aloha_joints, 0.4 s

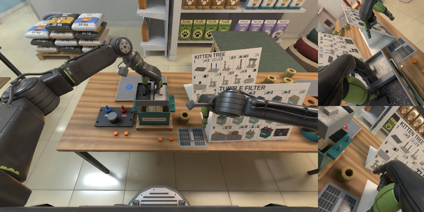R joints 70 56 -86 129 37 -79 78, 435 -186 191, -1 -2 -100, 100 -1 0, 72, tips 15 -12 123, 15 106 124, 6 44 74, -10 41 66, -21 39 59. L joints 76 24 -75 73 102 -70 -47, 533 28 232, -1 1 -100, 0 100 1, 7, tips 16 -35 124, 24 -57 125, 7 -57 126, -10 -43 56, -22 -42 51. Torso joints 465. Base. Head 0 52. Camera 100 -2 677, 61 0 -79, 0 -100 0
[1.335, 0.418, -1.308, 1.268, 1.775, -1.213, -0.821, 0.07, 0.016, -0.035, 0.124, 0.024, -0.057, 0.125, 0.007, -0.057, 0.126, -0.010, -0.043, 0.056, -0.022, -0.042, 0.051, 1.224, 0.971, -1.504, 2.249, 0.647, -1.375, 1.360, 0.75, 0.015, -0.012, 0.123, 0.015, 0.106, 0.124, 0.006, 0.044, 0.074, -0.010, 0.041, 0.066, -0.021, 0.039, 0.059, 0.465, 0.000, 0.000, 0.000, 0.000, 0.909]

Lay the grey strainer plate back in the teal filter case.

[1.327, 0.379, -1.303, 1.222, 1.782, -1.220, -0.861, 0.00, 0.018, -0.054, 0.117, 0.023, -0.049, 0.122, 0.006, -0.047, 0.121, -0.010, -0.043, 0.055, -0.022, -0.042, 0.051, 1.092, 1.155, -1.590, 2.235, 0.479, -1.126, 1.367, 0.75, 0.015, -0.013, 0.123, 0.015, 0.106, 0.123, 0.006, 0.043, 0.074, -0.010, 0.041, 0.065, -0.021, 0.039, 0.059, 0.466, 0.000, 0.000, 0.000, 0.000, 0.908]
